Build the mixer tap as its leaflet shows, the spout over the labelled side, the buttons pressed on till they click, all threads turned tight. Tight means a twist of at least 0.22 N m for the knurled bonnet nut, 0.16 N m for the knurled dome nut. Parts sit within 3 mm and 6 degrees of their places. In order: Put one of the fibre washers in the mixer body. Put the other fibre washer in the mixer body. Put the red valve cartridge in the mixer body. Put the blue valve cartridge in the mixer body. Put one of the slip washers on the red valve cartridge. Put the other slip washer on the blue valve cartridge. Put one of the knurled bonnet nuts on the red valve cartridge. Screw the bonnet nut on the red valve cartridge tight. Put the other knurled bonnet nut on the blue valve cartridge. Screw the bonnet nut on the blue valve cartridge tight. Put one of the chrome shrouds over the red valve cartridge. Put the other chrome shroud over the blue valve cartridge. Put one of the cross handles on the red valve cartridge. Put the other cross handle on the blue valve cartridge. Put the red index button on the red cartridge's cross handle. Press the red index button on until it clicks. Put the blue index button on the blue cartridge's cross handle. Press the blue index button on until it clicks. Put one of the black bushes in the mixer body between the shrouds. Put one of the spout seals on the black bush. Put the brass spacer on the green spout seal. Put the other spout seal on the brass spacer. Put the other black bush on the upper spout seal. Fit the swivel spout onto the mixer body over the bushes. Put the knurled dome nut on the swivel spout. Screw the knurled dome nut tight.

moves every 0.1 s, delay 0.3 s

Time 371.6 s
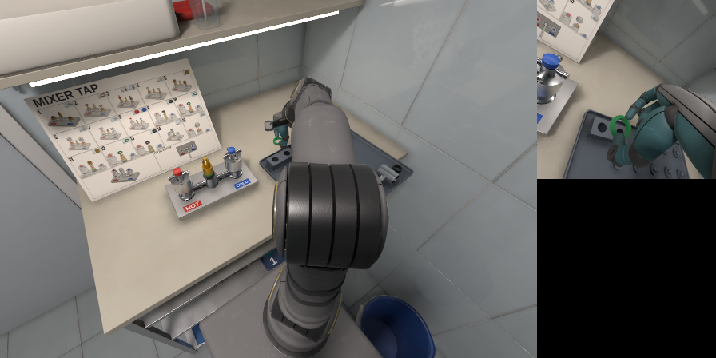C549 R500608378493600495472502596014t514520591i515556592m505538554e509545279 E466550

R434495485499482502500e497500504
R438498486499482502500
R444502488499483502500
R454506490500485503500
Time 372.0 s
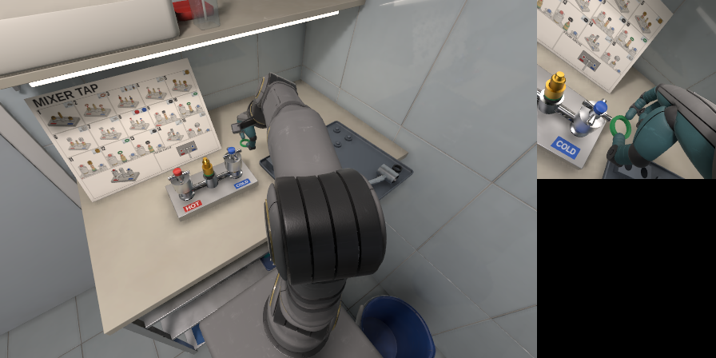C549 R478606373491599494452501588014t514520591i515556592m505538554e508545279 E466550

R465511493500487502500
R478514495500490502500
R488515498
R496512499
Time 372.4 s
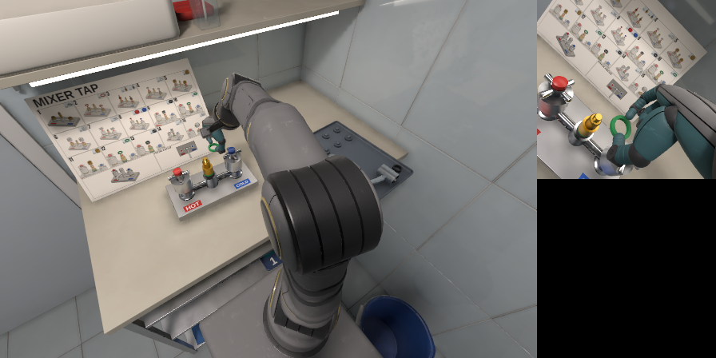C549 R460607369490599491437501577014t514520591i515556592m505538554e509545283 E466550

hold
R500503501
hold
hold
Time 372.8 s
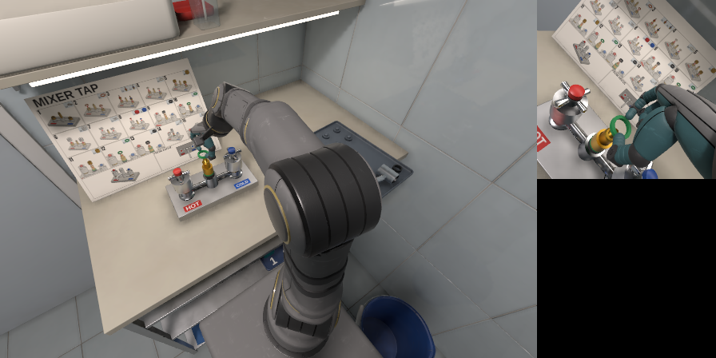C549 R455611368490599490432500573014t514520591i515556592m505538554e509545285 E466550

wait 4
R501500501
hold
hold
hold
R501503501
R501507501
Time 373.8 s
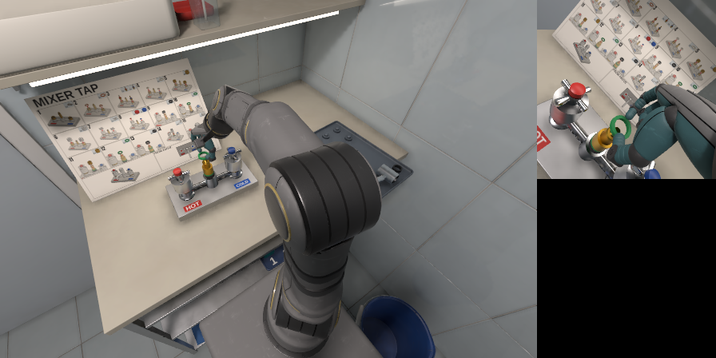C549 R455612368490599490432500573014t514520591i515556592m505538554e509545286 E466550

R501513502
R500518501
R500521501
R500521501
R500519501499500501500
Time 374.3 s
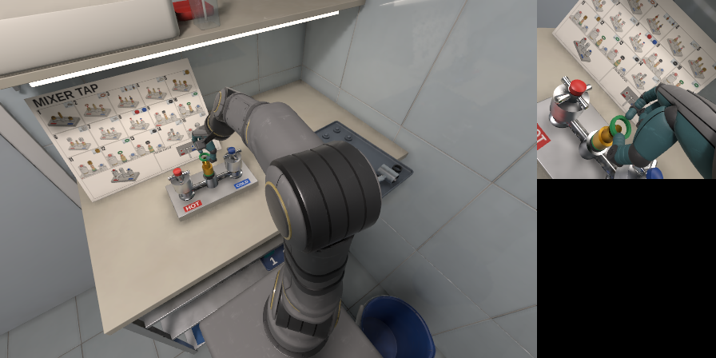C549 R456614368490599490432500573014t514520591i515556592m505538554e510545287 E466550

R500516501498500502500
hold
hold
R500503500500500499500
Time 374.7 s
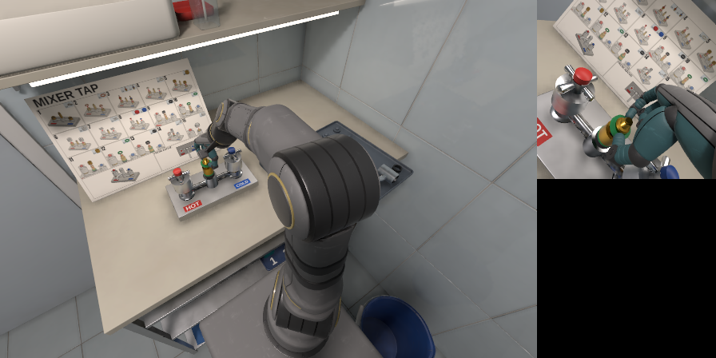C549 R456621368489599490432500573014t514520591i515556592m505538554e510545290 E466550

R500501500501500498500
R500500500
hold
hold
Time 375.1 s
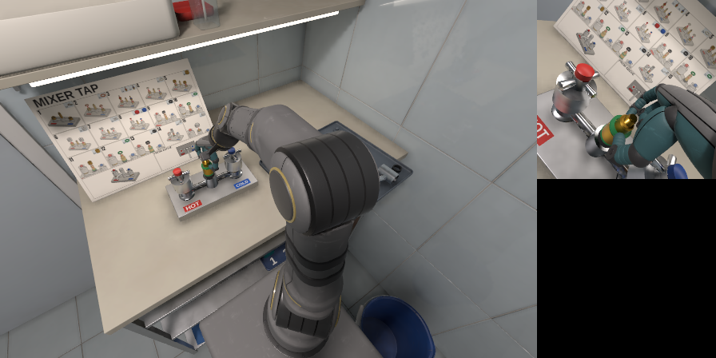C549 R455621368488599489432500573014t514520591i515557591m505538554e510545291 E466550

hold
Rt499502499i500497500
Rt500499500i500499500
Ri500501500
Rt500498500i500502500
Rt500497500i500503500
Rt500496500i500504500
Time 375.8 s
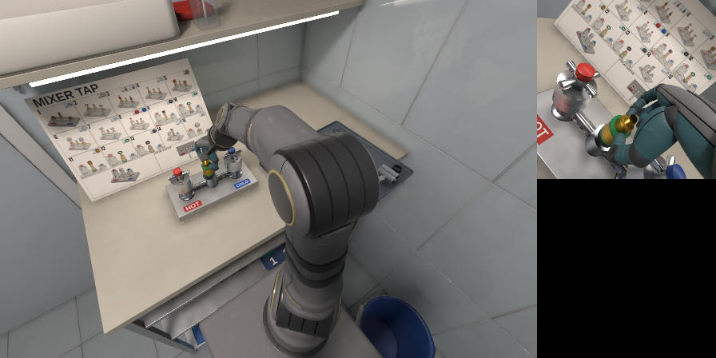C549 R456621368490599490432500573015t514520591i515557592m505538554e510545290 E466550

Rt499496500i499506500m500499503
Ri499504500m500500505
Rm500499506
Rm500500505
R500497501
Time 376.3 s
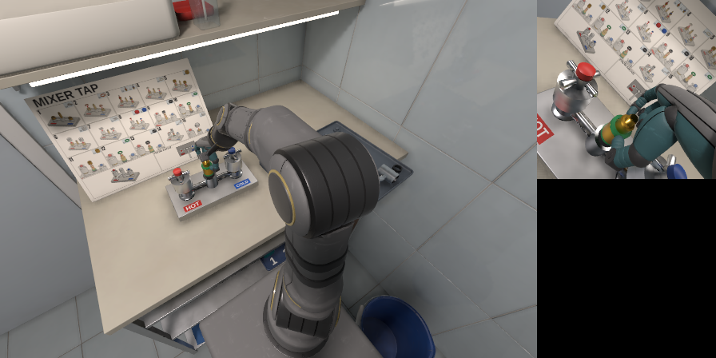C549 R456621368490599490432500573022t514515591i514562592m505537556e510545290 E466550

R500492501m500500502
R500486501
R500482501
R500482500501500499500
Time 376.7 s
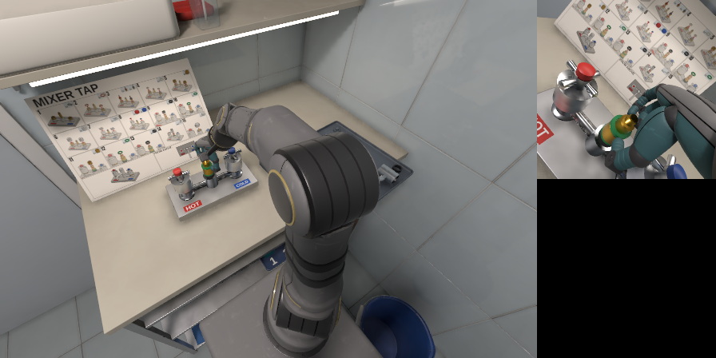C549 R456621368490599490432500573023t513515591i514563592m505537562e510545290 E466550

R500486500503500497500
R500489500505500495500
R499491500506500493500
R499492500506500493500
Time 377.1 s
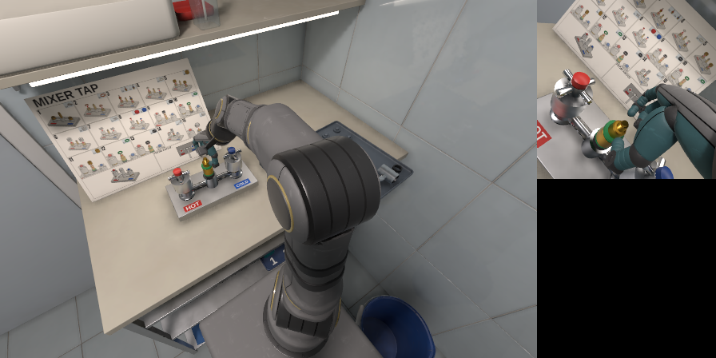C549 R456616368490599491432500573023t513515591i514563592m505537562e510545287 E466550

R499494500506500494500
R499496500
hold
R500499500501500499500
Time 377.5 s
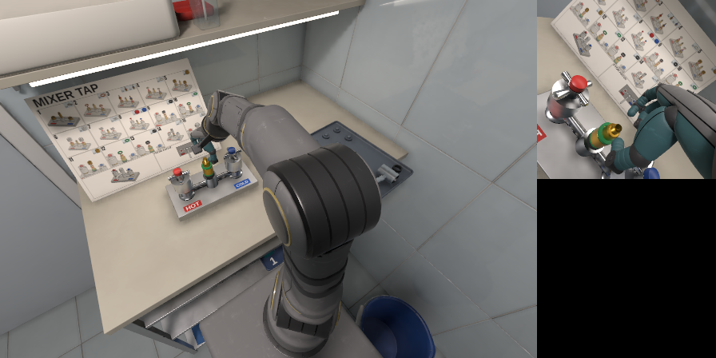C549 R456613368497600497432500573023t513515591i514563592m505537562e509545284 E466550

hold
hold
hold
Ri500501502m500500501
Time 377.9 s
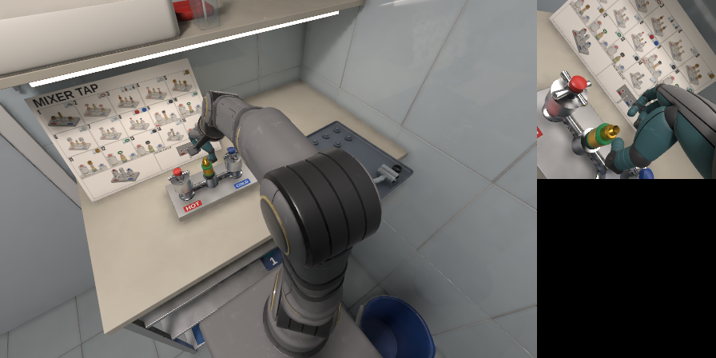C549 R456612368500600500432500573023t513515591i514563592m505537562e508545283 E466550

Rt501497506i500507508m499501510
Rt502488512i501516512m499512529
Rt501479512i505522510m499537540
Rt501478507i506516505m501549532
Rt499485502i505509501m501542516
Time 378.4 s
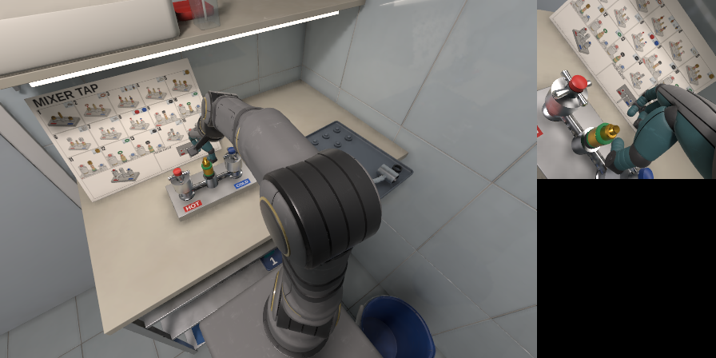C549 R456612368500600500432500573026t513513594i513568597m505536568e508545283 E466550

Rt498494499i503503499m501524502
Rt498498500m501510500
hold
R500499501t500503501i500499500m500499500
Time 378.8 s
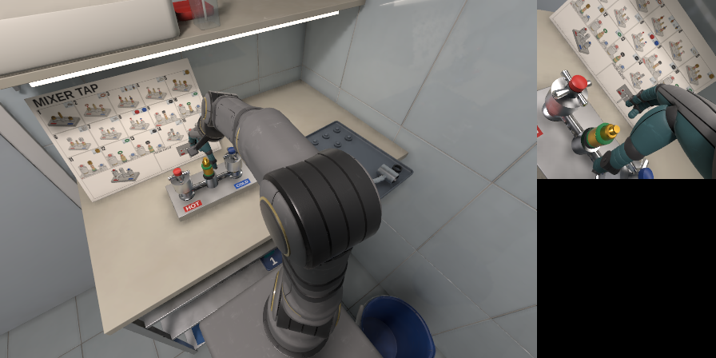C549 R456612368500600500432500573081t514491604i519588605m505584606e508545283 E466550

R502496501t500512501i500495500m500492500
R504490501t500513501i500490500m500488500
R514486502500502500500t500513500m500489500
R525483504500503500500t500511500m500489500
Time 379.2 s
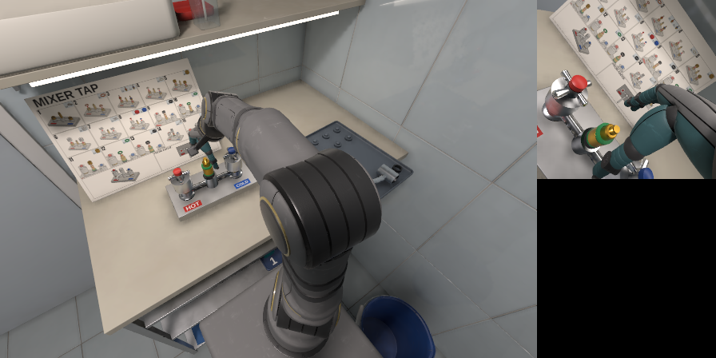C549 R456612368500600500432500573081t513491604i520584606m506588606e508545283 E466550

R541485506500504500500t500512500i501495499m500488500
R554488507499505500500t500507500i500491500m500488500
R564492508499505500500t500506500i500490500m500495500
R569496509500506500500i500497500m500496500
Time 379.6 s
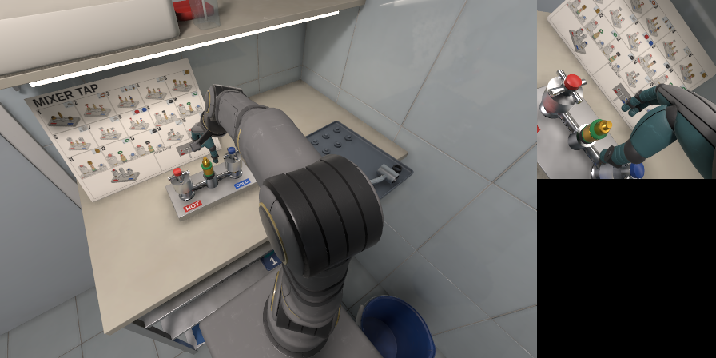C549 R461608369500600500433500574055t513507605i520575606m505575606e508545279 E466550

R571500509500506500500t500499500e500500497
R572502509500506500500t500505499i500498499m500495499e501500502
R572504509500505499500t500499500i500499500m500499500
R572506509500505499500t500505499i500496499m500498499
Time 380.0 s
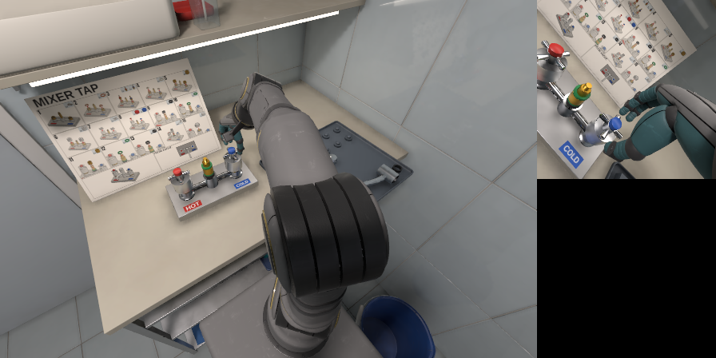C549 R481605371500600500438500578040t513514605i520566606m505566606e509545276 E466550

R571508509500505499500t500499500i500499500m500502500
R571509510500506500500m500501500
R571510510499506500500
R572511510499506500500
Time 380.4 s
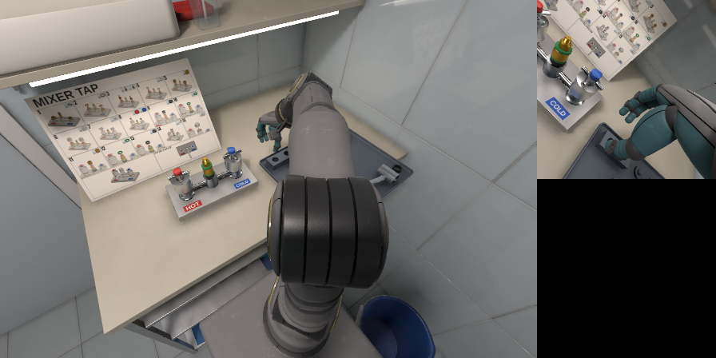C549 R505606374500600500443500582036t513516604i520565605m505563605e510545279 E466550

R571512509500505499500
R571512509500505499500
R570513509500505499500
R570514509500505500500
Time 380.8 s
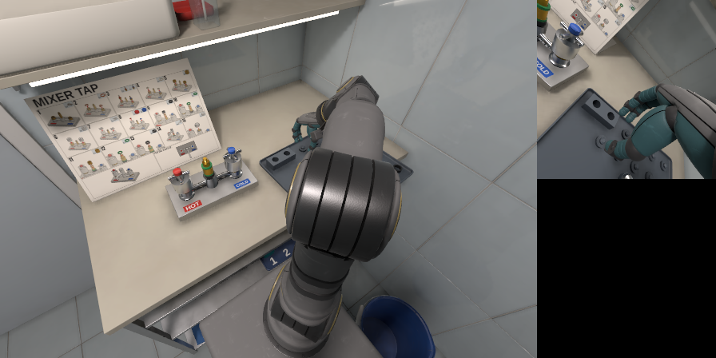C549 R529610377499600500448500585037t513515604i520565605m505564605e516545287 E466550

R570516509500505500500
R570516509500506499500
R570517509500506499500
R569518509500506499500e539523525
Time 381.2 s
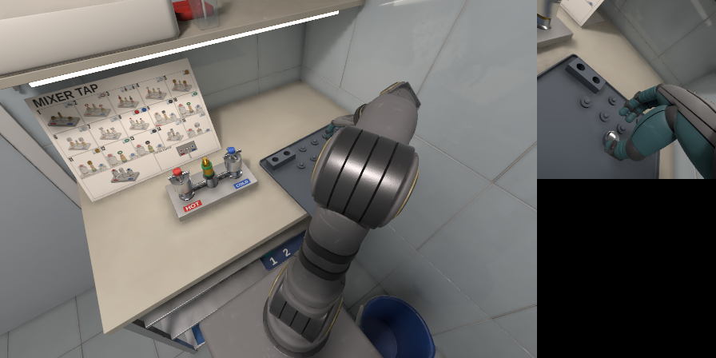C549 R552614379499600500453500588037t513514604i520565605m505564605e526548297 E466550

R569521508500505499500
R567522508501505500500
R563523508501505500500
R557524508501506500500
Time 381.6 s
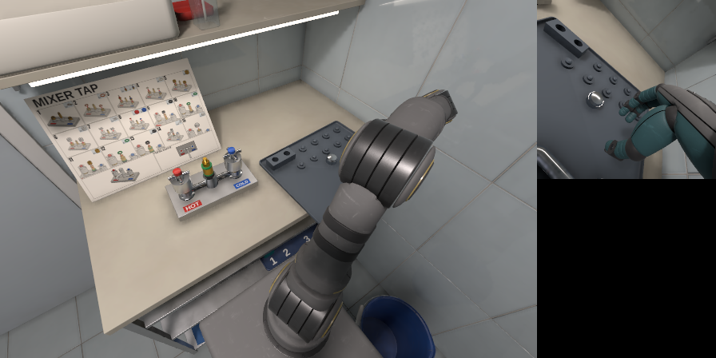C549 R575620382500600499458501591037t513514604i520565605m505564605e538555306 E466550

R546525506500505499500
R535525505500504499500
R522522503500503499500
R511519502
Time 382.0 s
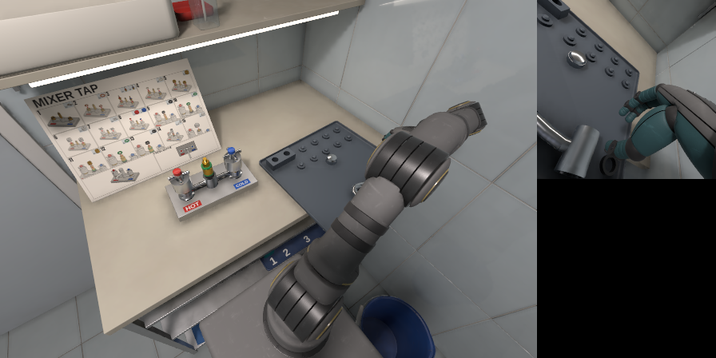C549 R596628385499600500464500593037t513514604i520565605m505564605e551568313 E466550

R504513501
hold
hold
hold
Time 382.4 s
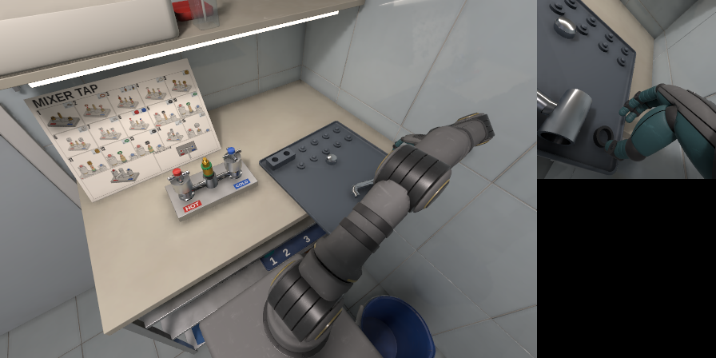C549 R603635385500600500467500594037t513514604i520565605m505564605e555573315 E466550

hold
hold
hold
R498499500
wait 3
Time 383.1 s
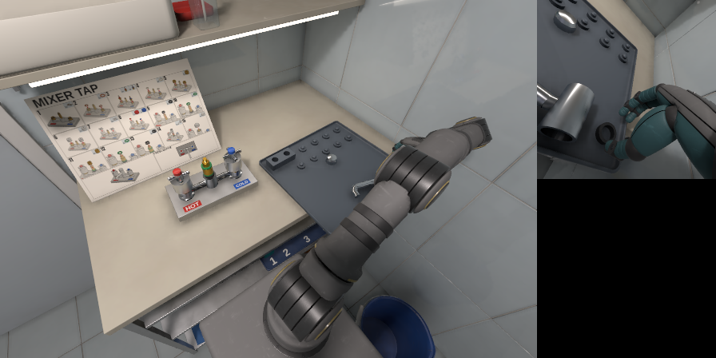C549 R604636385500600500467500594037t513514604i520565605m505564605e555573315 E466550

R499503500
R498506500
R498512500
R499515500
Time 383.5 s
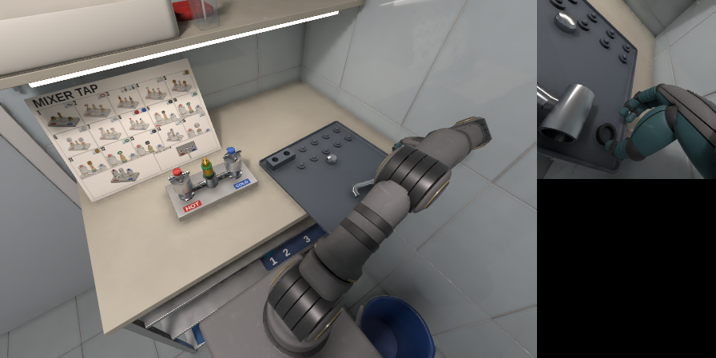C549 R603636385500600500467500594037t513514604i520565605m505564605e555573314 E466550

R499515500
R499513500
R499508500
hold
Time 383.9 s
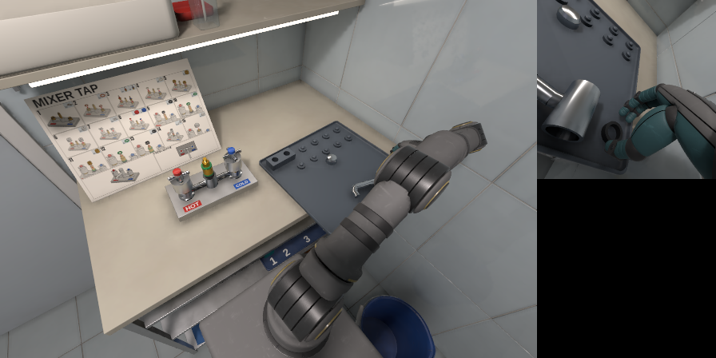C549 R603640385500600500467500594037t513514604i520565605m505564605e555574315 E466550

hold
hold
Rt500502500i500497500m500497500
Rt500504500i500495500m500495500
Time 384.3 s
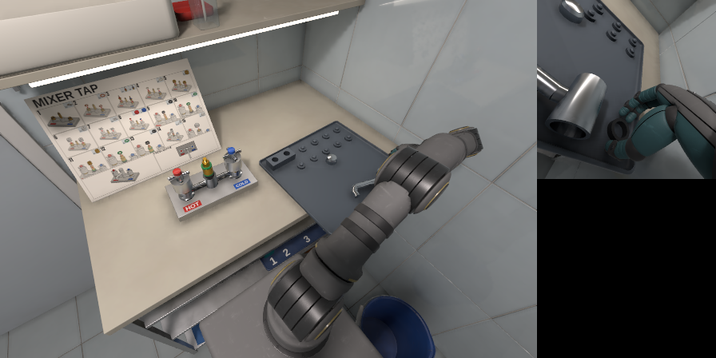C549 R603643385500600500467500594037t513514604i520565605m505564605e555574315 E466550

Rm500495500
Rt500504500i500495500m500495500
Rt500503500i500495500m500495500
Rt500503500i500495500m500495500
Rt500503500i500495500m500495500
Rt499500500i500499500m500499500
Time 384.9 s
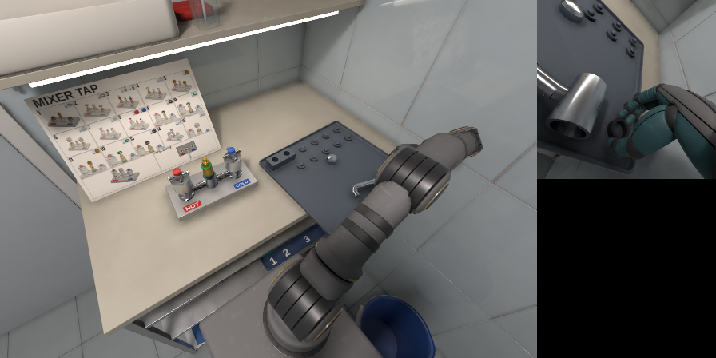C549 R603643385500600500467500594028t513518604i520559605m505559605e555574315 E466550

Rt500505499i500499499m500498499
Rt500509498i499498499m500497498
R499499501t501509498
R499493501t501509498i499496499m500496498
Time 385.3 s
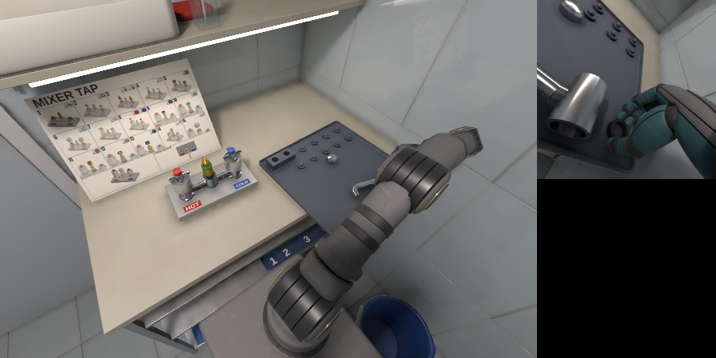C549 R603643385500600500467500594025t513518605i520556606m505556606e555574315 E466550

R499486501m500496499
R498477500
R495471499500499500500
R486467498500498500500
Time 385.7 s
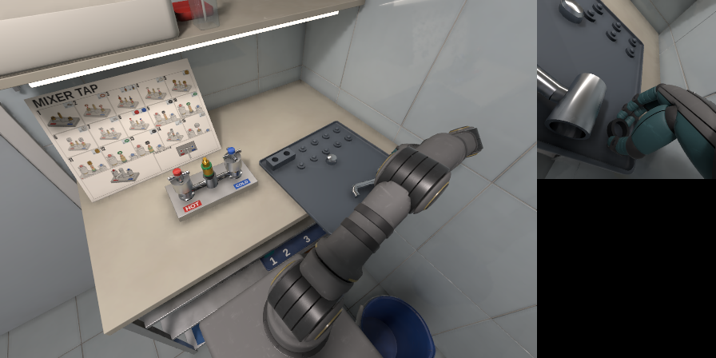C549 R603642385500600500467500594023t513520604i520556605m506556605e555574315 E466550

R474466497500497500500
R458466495500496500500
R445468494500495500500
R437470493500494500500
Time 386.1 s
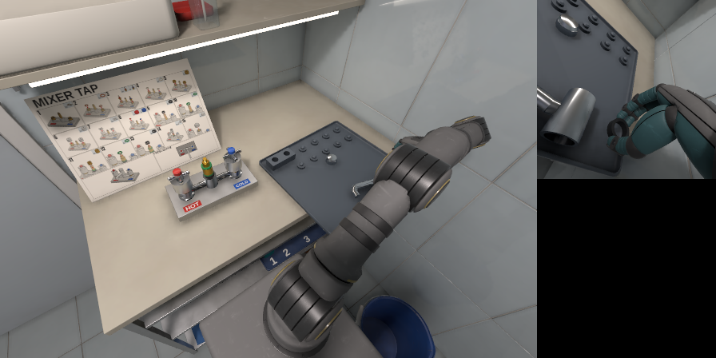C549 R601633385500600500466500594023t513520604i520556605m506556605e552569313 E466550

R432473492500494500500
R430476491500494501500
R429478491500495501500
R429480491499495501500
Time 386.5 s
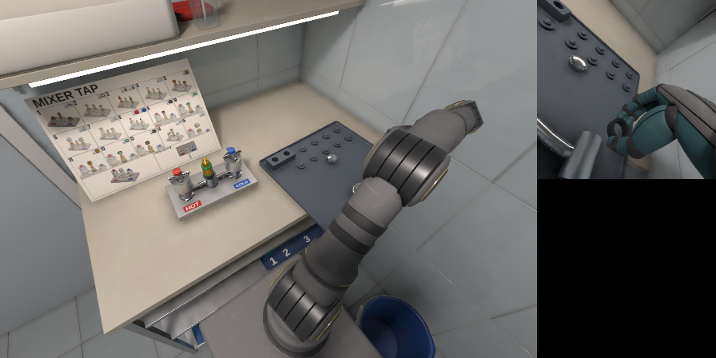C549 R583622383500600500461500592023t513520604i520556605m506556605e539556306 E466550

R429481492499495500500
R429483492499494500500t500507499
R429484491500494500500
R428485491500494501500
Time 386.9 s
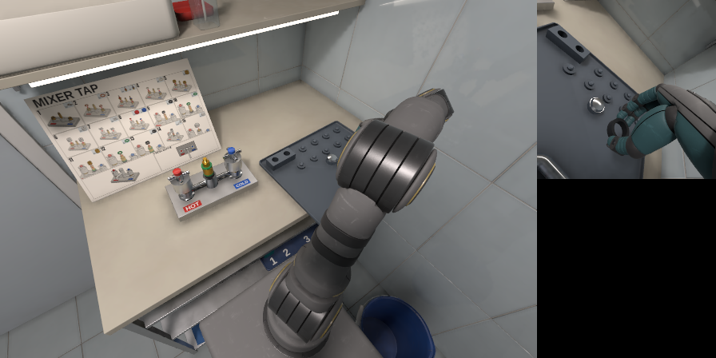C549 R560615380500600500455500590023t513520604i520556605m506556605e526548297 E466550

R428485491500495501500
R428486491500495501500
R428487492500495500500
R428489492500494500500
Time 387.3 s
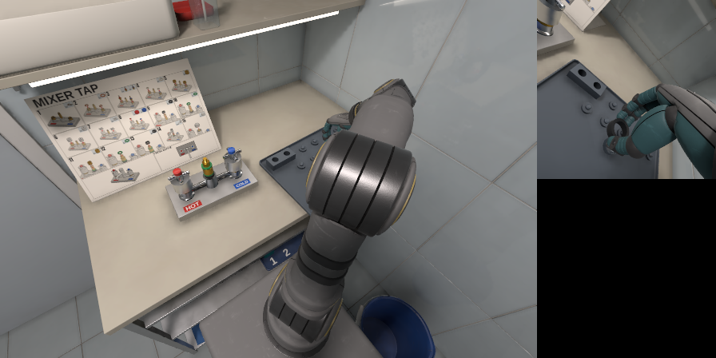C549 R537609377500600501450500586023t513520604i520556605m506556605e517545287 E466550

R428490492499494500500
R428491491499494500500
R428491491500495501500
R428493491500495501500
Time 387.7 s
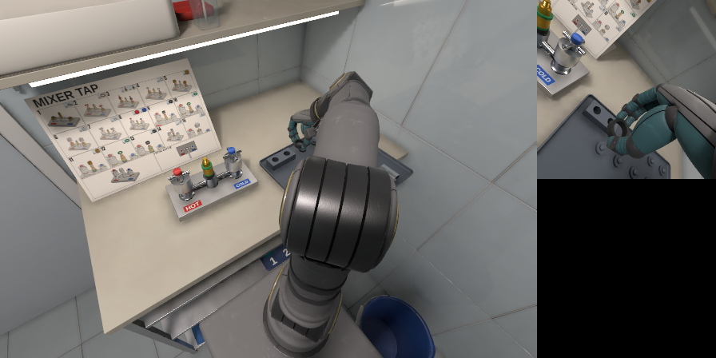C549 R513605375500600501445500583023t513520604i520556605m506556605e511545279 E466550

R427494491500494501500
R428496492500494500500e493501499
R429498492500494500500
R435502492500495501500
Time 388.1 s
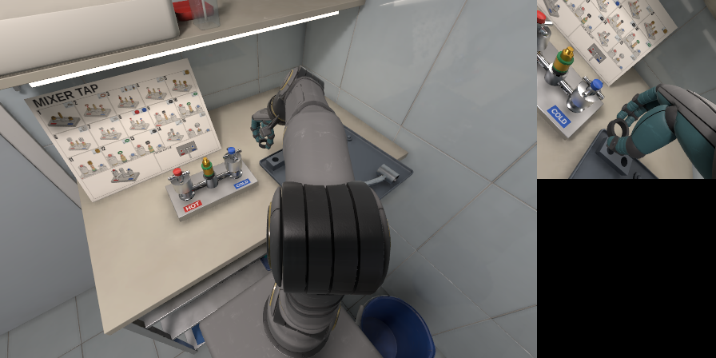C549 R489603372500600500440500580023t513520604i520556605m506556605e508545275 E466550

R442505493500495501500
R454509495500495501500
R467512497
R480515498500497501500
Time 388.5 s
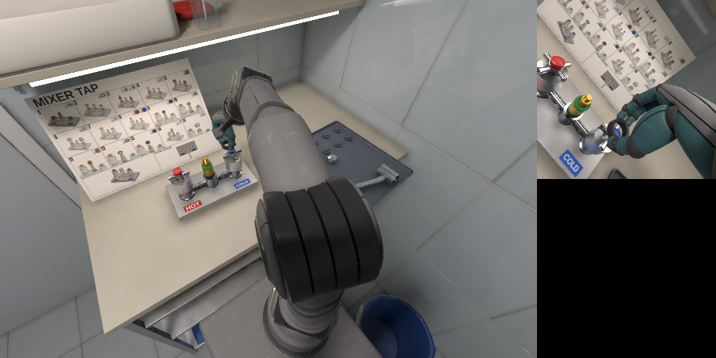C549 R466602369500600500435500576023t513520604i520556605m506556605e507545277 E466550

R490515499
R497511500
hold
hold
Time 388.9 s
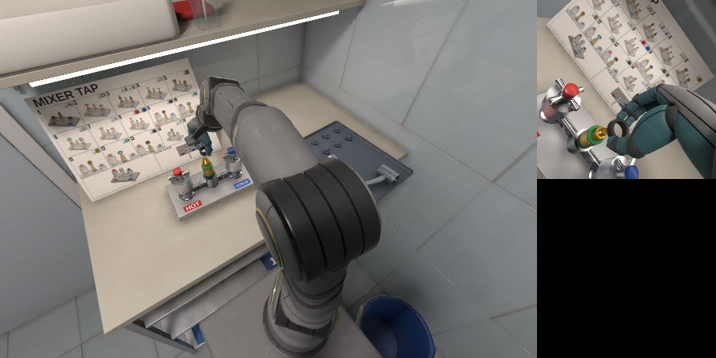C549 R455606368500600500432500573023t513520604i520556605m506556605e508545281 E466550

hold
hold
hold
hold
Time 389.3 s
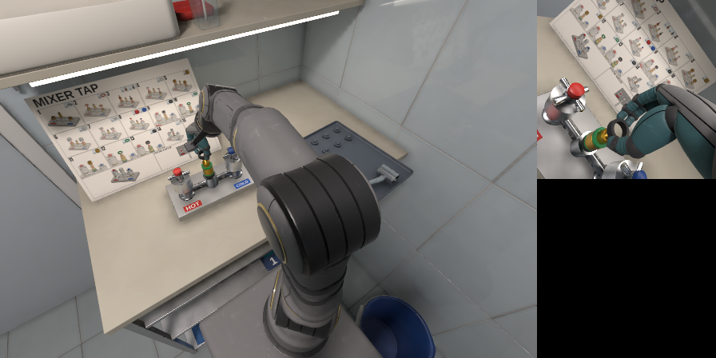C549 R455608368500600500431500573023t513520604i520556605m506556605e508545281 E466550

R501500501
Rt499508499i500497500
hold
R501500501
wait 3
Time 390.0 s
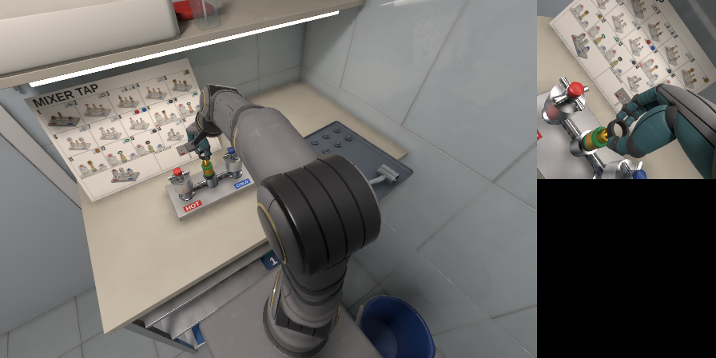C549 R455608368500600500431499573023t512520605i520556606m506556605e508545281 E466550

R500502501
R500505500
R500509500499500500500
R500513500
R500516501
R500517501
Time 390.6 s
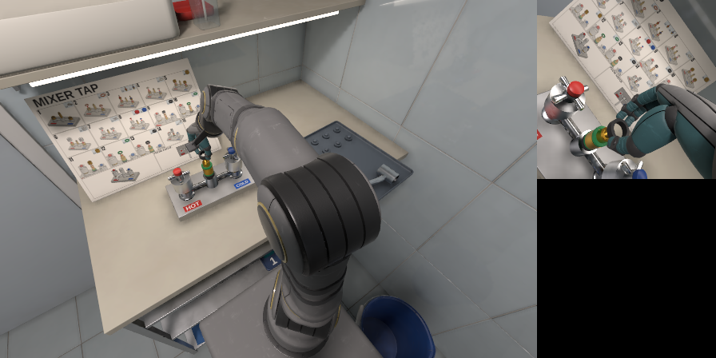C549 R455609368500600500431500573023t512520605i520556606m506556605e508545282 E466550

R500515501t501508498i500496499
R500512500
hold
hold
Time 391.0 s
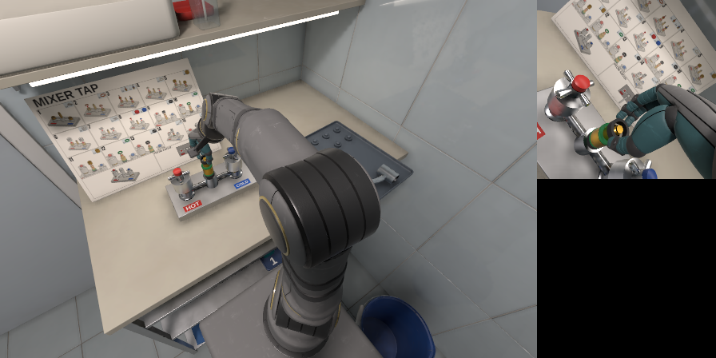C549 R455614368499600499431500573023t512520605i520556606m506556605e508545284 E466550

hold
hold
Rt501504499i500498499m500498499
R500500501t500500501i499500500m500499500
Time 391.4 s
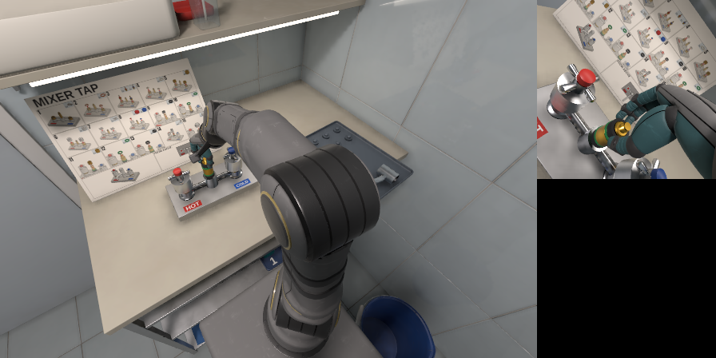C549 R455617367500600499431500573023t513520604i521555606m506556605e509545284 E466550

Rt500499500i500501500m500501500
Rt500499500i500502500m500502500
Rt500498499i500503500m500503500
Rt500497500i500503500m500503500
Rt500492500i500510500m500509500
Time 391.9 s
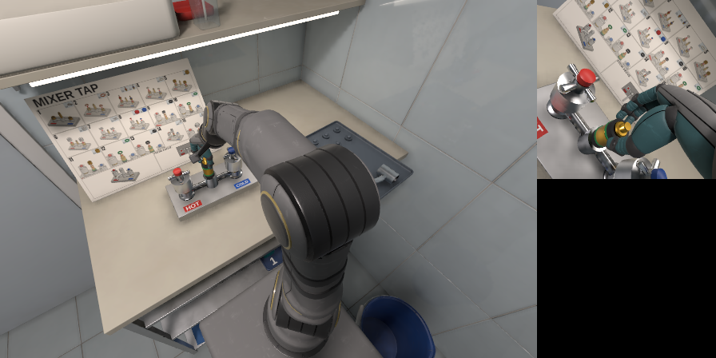C549 R455617368499600499431500573026t513518605i520556606m506557606e509545285 E466550

Rt500489500i500513500m500512500
Rt500492500
hold
hold
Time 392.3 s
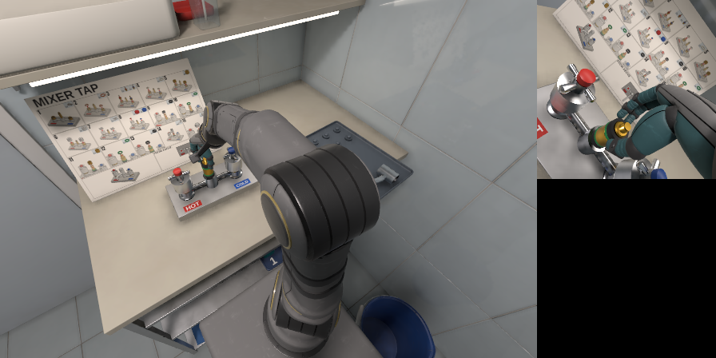C549 R455617368499600499431500573037t513514605i521563606m506563606e509545285 E466550

hold
R501497501500501500500
R502491501500502499500
R506483502500505498500
R513475503500508495500
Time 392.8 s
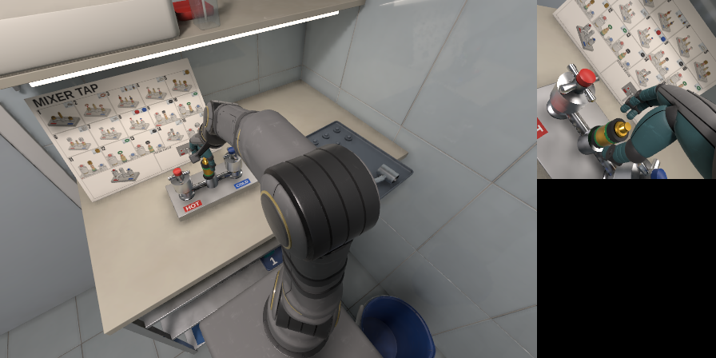C549 R455617368499600499431500573051t513507605i520571605m506571606e509545284 E466550

R523471505500512493500
R535473506500516491500
R546477508500519490500
R553483510500521488500
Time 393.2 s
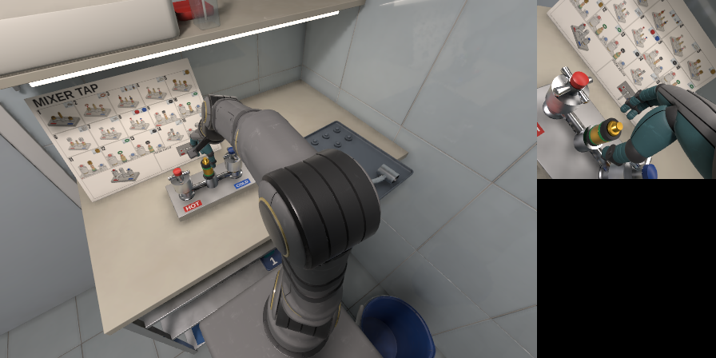C549 R458611368503600499436502577051t513507605i520571605m506571606e508545281 E466550

R558489511500522488500e492501491
R560494512500522487500e492501496
R562498512500522487500
R563501512500522487500
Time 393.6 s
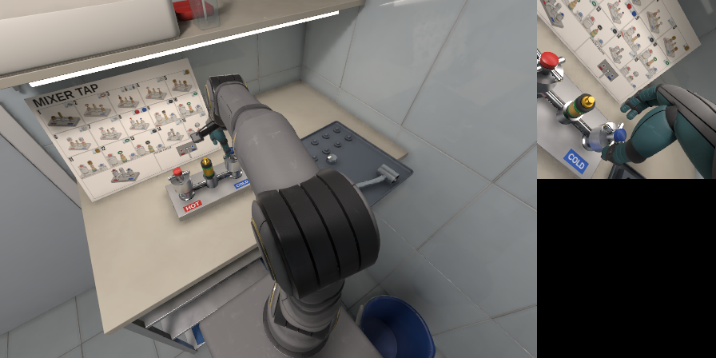C549 R473604371514599498454508588051t513507605i520571605m506571606e506545276 E466550

R564504512500522487500
R565506512500522487500
R565508512500522487500
R565510512500522488500
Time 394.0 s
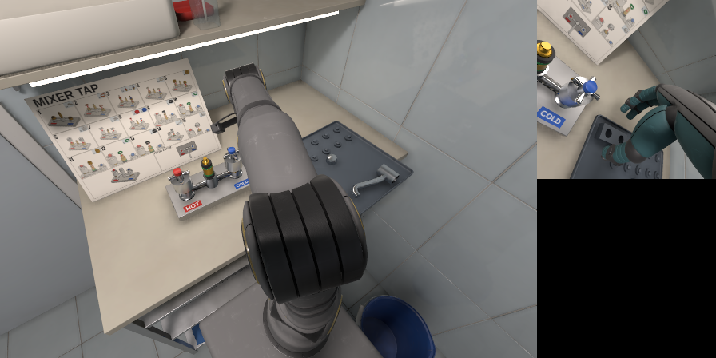C549 R494603374526596492479513597051t513507605i520571605m506571606e504545277 E466550

R565511513500522488500
R565512513500521488500
R565514513500521487500
R565515513500522487500
